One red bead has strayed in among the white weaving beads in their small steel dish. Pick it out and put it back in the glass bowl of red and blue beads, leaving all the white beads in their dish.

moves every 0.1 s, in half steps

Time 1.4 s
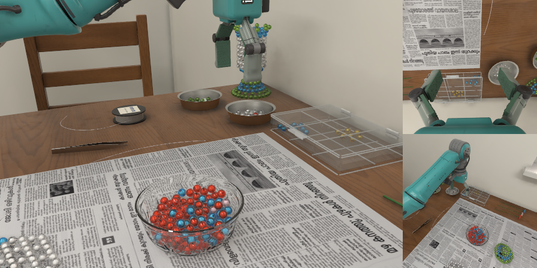C522 R511538400500600500465500594096

R498498499
R498496503496490495500
R498496513491476489500
R497496522485462490500
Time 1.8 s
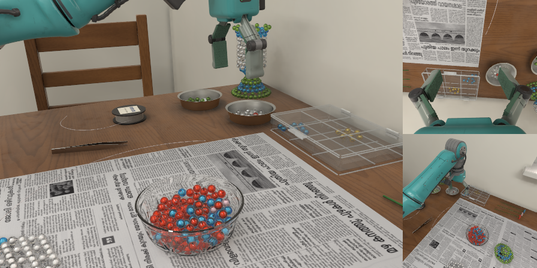C522 R511538402505600495453506588096

R499494526477450494500
R502494533473444496500
R501494542472442495500
R498496545470440494500
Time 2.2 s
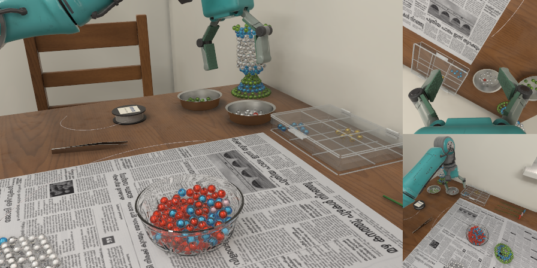C522 R512538410514597479421523557096

R500496546469440496500
R502498547468442497500
R501500549465442498500
R501502549464440500500
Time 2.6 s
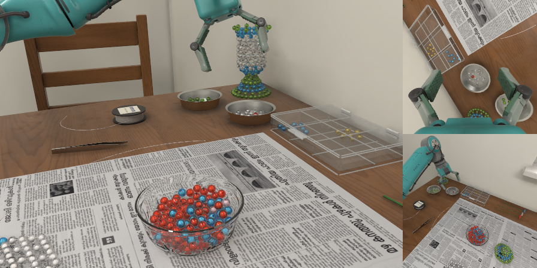C522 R513538420526590466407532515096

R502504547462440503500
R503510546459442503500
R503514546459442503500
R502514540456444504500
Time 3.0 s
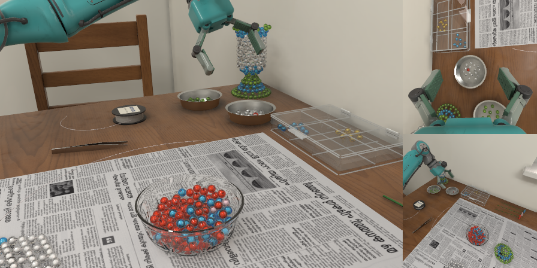C522 R514540430541579455411525463096

R503514534455444506500
R505514525458450505500
R503514517463462504500
R502508508476476503500
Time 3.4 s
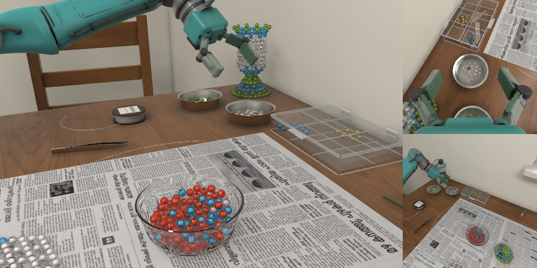C522 R515544437556565449432501427096

hold
R498498499
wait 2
R498498499
hold
R497496498
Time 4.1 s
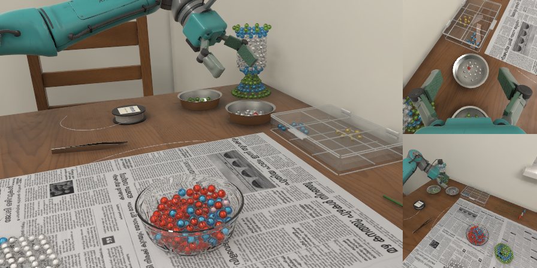C522 R515545437557565449433500425096

R497494498
hold
hold
R502504497498502499460
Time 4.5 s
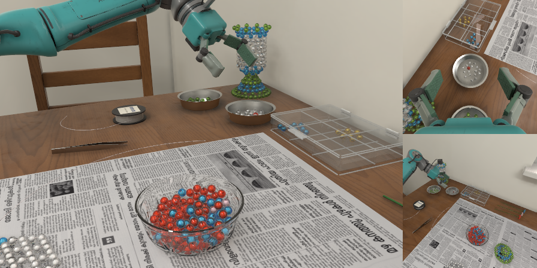C522 R515545437557564449433500425096

R507512497498504499460
R507516500498506499460
R506518502499508497500
R506520502499508497460
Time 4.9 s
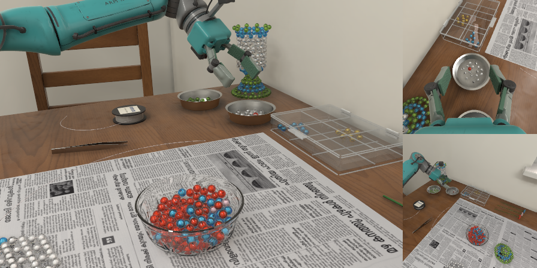C522 R517549437555563445429500429060

R507520500498508499460
R506518499498508499460
R504520498498508499500
R504518498499506497500
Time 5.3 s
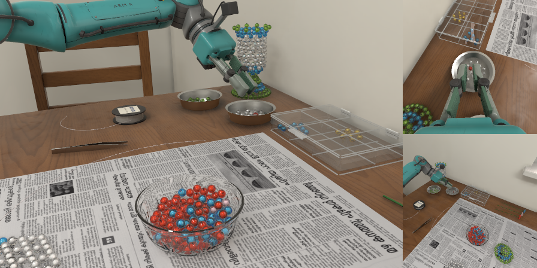C522 R519554437552561441425500434011

R503518495499506497500
R506518492
R507518490
R505516489
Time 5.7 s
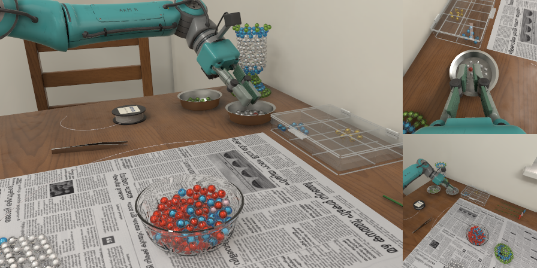C522 R520558435551561439424500435011

R506510492
R502502497
R498500499
hold
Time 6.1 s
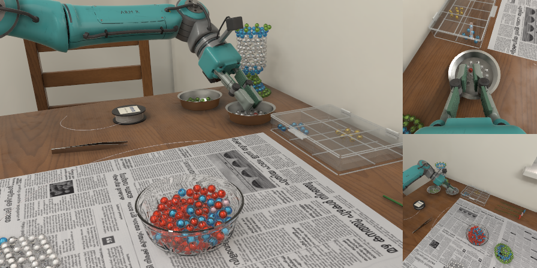C522 R521560435551561439424500435011

hold
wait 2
R501500496
R503504492
R503502492
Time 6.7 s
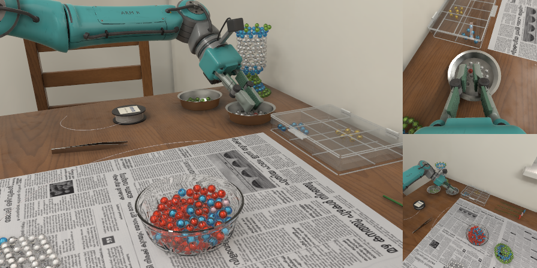C522 R521561434551561439424500435011

R502500494
R501502496
R499502494
R499500494
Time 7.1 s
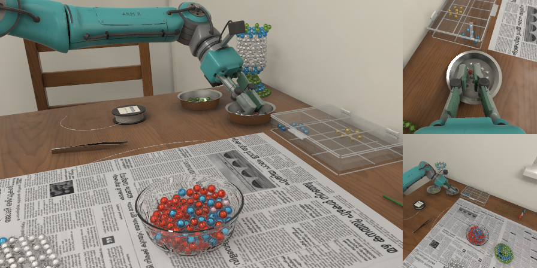C522 R522562433551561439424500435011

R501500496
R501500496
R499498494
R498498496
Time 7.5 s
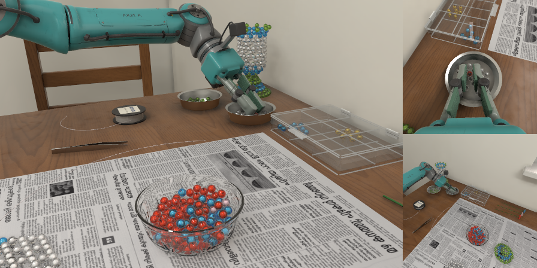C522 R522563432551561440424500435011

hold
hold
hold
hold
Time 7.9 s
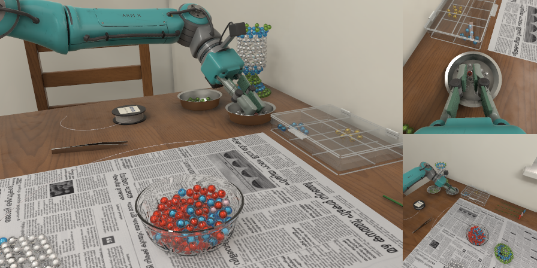C522 R522563432551561440424500435011

hold
hold
hold
R499498497500500500496
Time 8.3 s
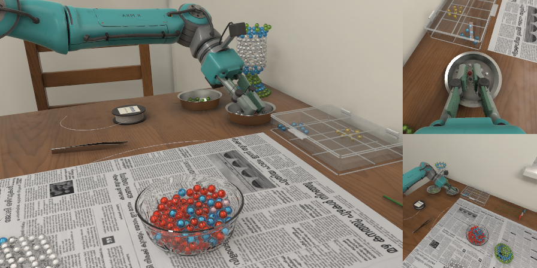C522 R522563432551561440424500435011

hold
hold
hold
R498496499
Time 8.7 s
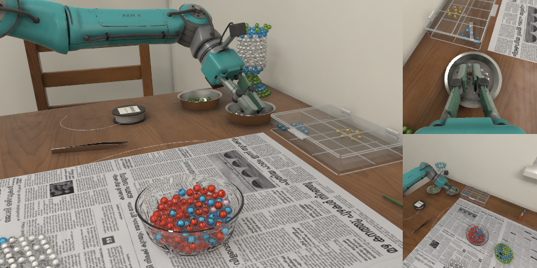C522 R522563432551561439424500435009

R498490499
R498480499
R498466499
R497454498
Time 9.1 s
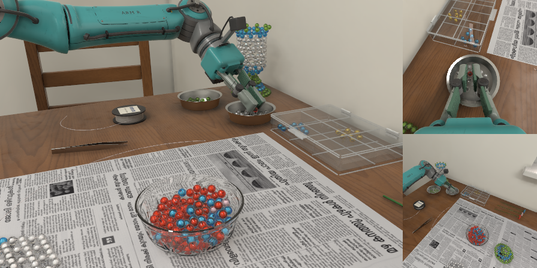C522 R522559432551561440424500435009

R494450491
R496454485
R498472489
R496490495
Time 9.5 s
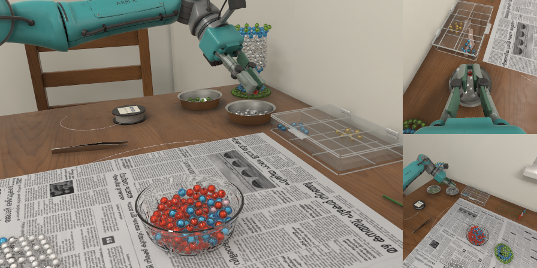C522 R521550430551561440424500435009

hold
hold
R491488474
R482476444502498501500
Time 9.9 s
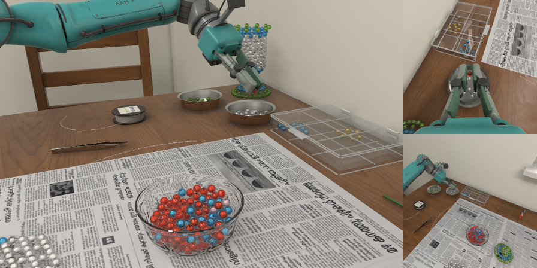C522 R520549428551561439424500435009

R476472421
R471472408502498501500
R467476403502498504500
R467478400501498503500
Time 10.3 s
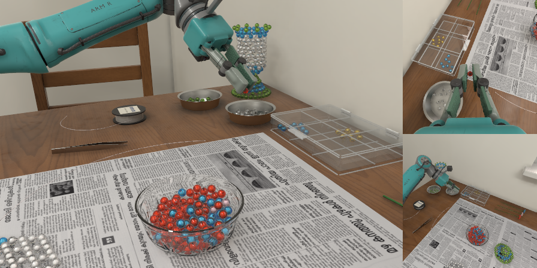C522 R515545412552563442425500434009

R470482399502498501500
R468486398
R468490398501498503500
R468494398501498503500
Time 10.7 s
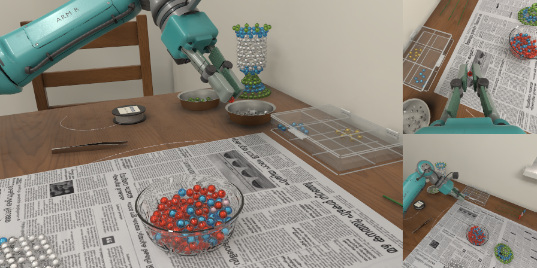C522 R507541387552565445427500432009

R468498398
R467500400502498501500
R467504400
R468508401501498503500
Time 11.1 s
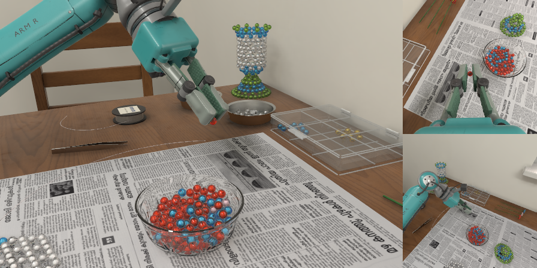C522 R501541367552566446428500431009

R469512404501498503500
R469516406502498501500
R474520424502498501500
R481516446
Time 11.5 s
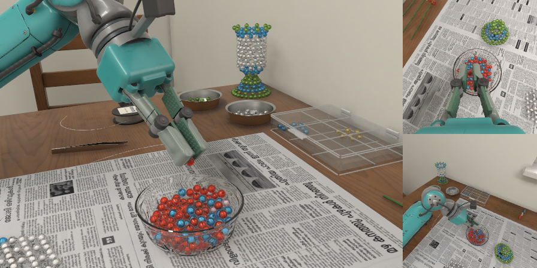C522 R493546345552568449430500429009

R489508470500500500500
hold
hold
hold
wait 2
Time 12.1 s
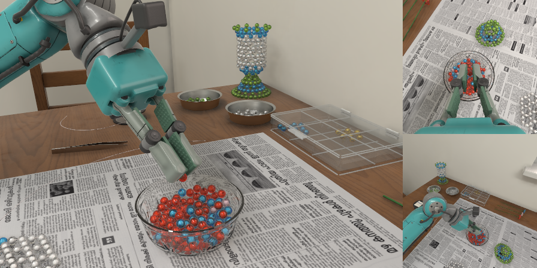C522 R492547341552568449430500429009

R499496502
hold
hold
hold
R500514500
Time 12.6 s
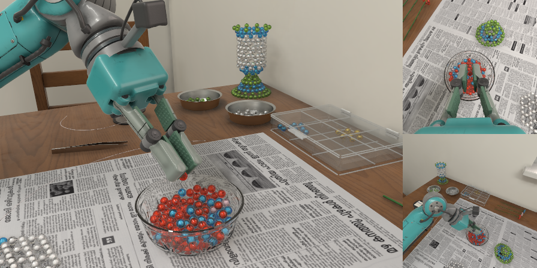C522 R492547341552568449430500429009

R500532500
R498536499
R498532499
R500522500
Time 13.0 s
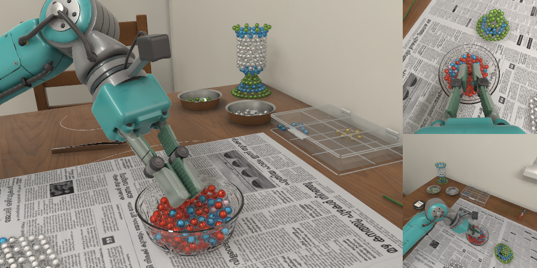C522 R492555341552568448430500429009

R500512500
R498506499
hold
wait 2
R497496501500500500511
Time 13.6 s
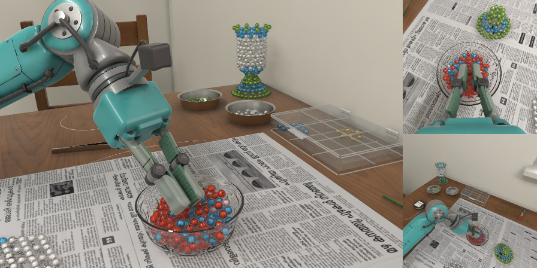C522 R493557341552568448430500429009

hold
hold
R500498500
hold
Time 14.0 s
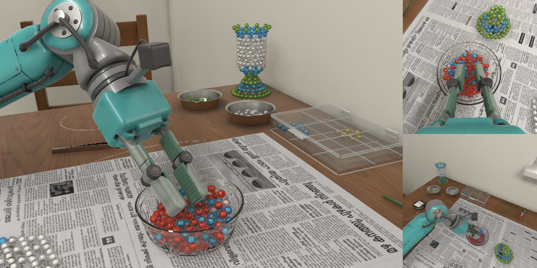C522 R492557341552568448430500429019

hold
R493484503500500500506
R490458508
R479436520500500500535
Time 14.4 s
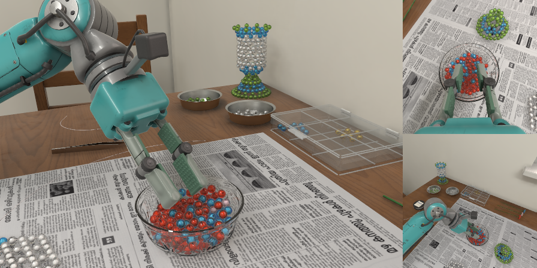C522 R492553342552568448430500429026

R466422532
R457426538500500500540
R458438537500500500540
R469460527500502500526
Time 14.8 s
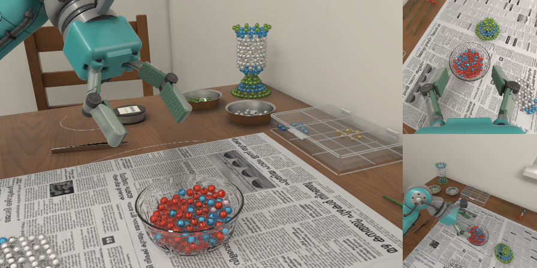C522 R483538350553568449430500429087

R485482511
hold
hold
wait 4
R499498502
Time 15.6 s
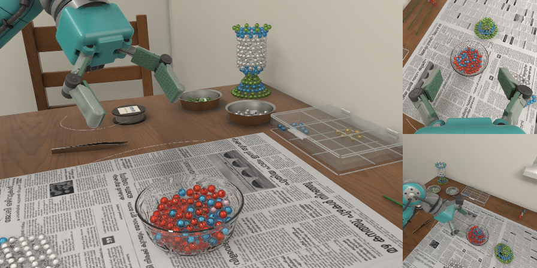C522 R482536352552568448429500429096

hold
hold
hold
hold
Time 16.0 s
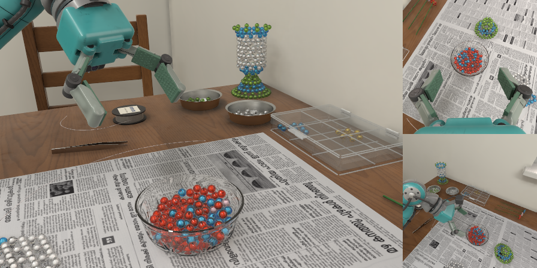C522 R482536352552568448429500429096

hold
hold
hold
hold
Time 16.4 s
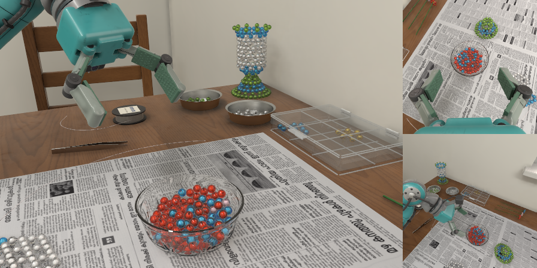C522 R482536352552568448429500429096

done
